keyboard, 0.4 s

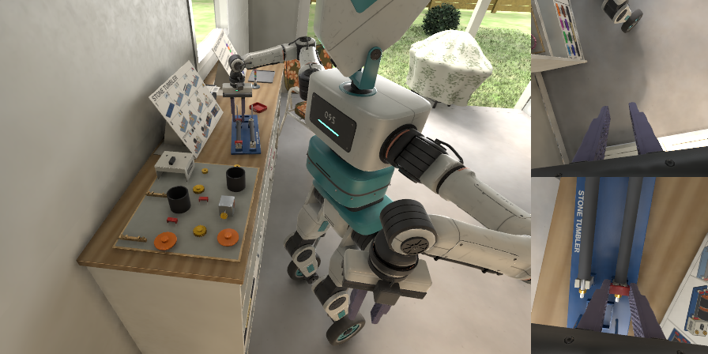R -112 689 1253, 0 100 0, -100 0 -7, 31. L 206 573 273, 0 100 0, 99 0 -16, 32. Base. Camera 750, 1 64 77, 100 -2 0

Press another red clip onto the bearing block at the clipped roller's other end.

R> z11
